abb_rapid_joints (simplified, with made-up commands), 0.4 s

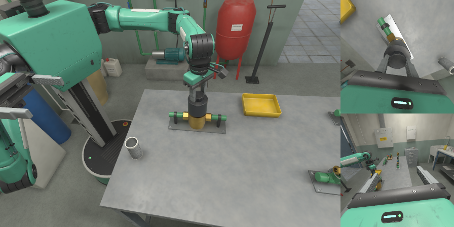R joints 35 30 9 143 -126 82 8, 512 -240 431, 86 50 -7, 50 -86 10, 110. L joints 86 29 -77 78 -96 100 33, 694 165 192, 0 0 -100, -27 -96 0, 46. Torso joints 656. Base. Camera 937 -292 673, -44 50 -75, 81 58 -9
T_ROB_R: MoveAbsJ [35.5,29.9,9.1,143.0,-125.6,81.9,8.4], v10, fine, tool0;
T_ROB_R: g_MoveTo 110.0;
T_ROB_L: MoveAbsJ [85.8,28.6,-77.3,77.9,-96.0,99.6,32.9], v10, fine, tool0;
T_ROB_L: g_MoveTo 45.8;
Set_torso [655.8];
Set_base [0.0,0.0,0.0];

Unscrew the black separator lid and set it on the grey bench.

T_ROB_R: MoveAbsJ [35.3,29.9,9.3,143.1,-125.5,81.9,8.4], v10, fine, tool0;
T_ROB_L: MoveAbsJ [85.4,28.3,-75.8,78.1,-97.2,101.1,82.1], v20, fine, tool0;
T_ROB_L: g_MoveTo 36.0;
Set_base [-0.1,-0.1,0.0];
